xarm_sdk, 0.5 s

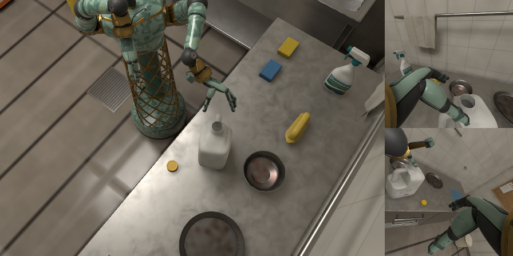R 395 12 1294, 0 0 -100, 100 0 0, 81, tips 13 -10 103, 18 89 104, 3 90 105. L 550 275 1212, 71 -8 -70, -11 -99 0, 81, tips 13 10 104, 18 -88 105, 3 -89 105. Camera 994 134 2188, -37 4 -93, 13 99 -1
right.set_servo_cartesian([395.1, 12.0, 1294.4, -180.0, 0.1, 90.0])
right.set_gripper_position(850)
right.move_thumb(12.6, -10.3, 103.3)
right.move_index(17.8, 89.0, 104.3)
right.move_middle(3.4, 89.6, 105.3)
left.set_servo_cartesian([550.4, 275.5, 1212.3, 179.9, -45.8, -6.0])
left.set_gripper_position(850)
left.move_thumb(12.7, 9.7, 103.5)
left.move_index(17.8, -88.1, 104.6)
left.move_middle(3.4, -88.9, 105.2)

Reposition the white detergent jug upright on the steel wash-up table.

right.set_servo_cartesian([395.4, 11.9, 1294.3, -180.0, 0.0, 90.0])
left.set_servo_cartesian([572.6, 269.7, 1184.7, 179.9, -45.9, -6.0])
left.set_gripper_position(714)
left.move_thumb(12.7, 0.8, 104.6)
left.move_index(17.7, -79.6, 105.1)
left.move_middle(3.5, -79.8, 105.4)
